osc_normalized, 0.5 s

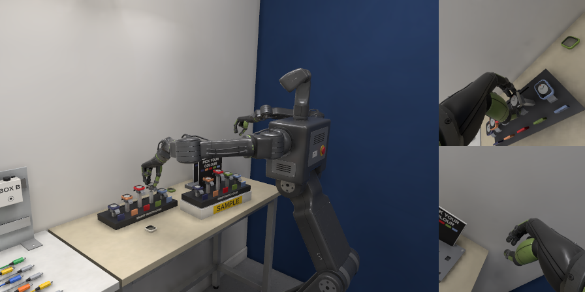R 538 -311 287, 38 0 -93, 93 0 38, 16, tips 15 31 125, 24 62 125, 6 62 125, -10 40 66, -22 39 59. L 581 345 128, 1 20 -98, -100 5 0, 34, tips 15 -22 124, 24 -72 126, 6 -70 125, -10 -43 56, -22 -42 51. Base. Camera -523 1310 657, 58 -78 -23, -80 -60 3

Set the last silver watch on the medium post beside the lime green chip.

[0.000, 0.000, 0.000, 0.000, 0.000, 0.000, 0.66, 0.000, 0.000, 0.000, 0.000, 0.000, 0.000, 0.000, 0.000, 0.000, 0.000, 0.000, 0.000, 0.000, 0.000, 0.000, 0.002, -0.013, -0.029, 0.189, -0.075, 0.034, 0.60, 0.000, 0.000, 0.000, 0.000, 0.000, 0.000, 0.000, 0.000, 0.000, 0.000, 0.000, 0.000, 0.000, 0.000, 0.000, 0.000, 0.000, 0.000]
